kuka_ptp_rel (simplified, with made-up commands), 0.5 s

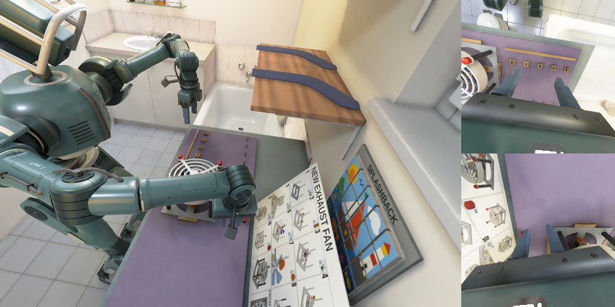R joints 101 21 -110 50 -65 83 101, 612 -183 101, -4 12 -99, -97 -25 1, 32. L joints 114 51 -95 116 -71 96 -119, 387 196 195, 0 1 -100, 7 100 1, 70. Torso joints 328. Base. Camera 622 -532 675, -6 75 -66, 99 15 7

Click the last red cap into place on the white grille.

R: PTP_REL {A1 -6.76, A2 -12.97, A3 -0.04, A4 -18.00, A5 1.72, A6 -5.56, A7 21.80}
L: PTP_REL {A1 -0.82, A2 5.43, A3 -0.19, A4 1.37, A5 -2.13, A6 0.93, A7 -3.53}
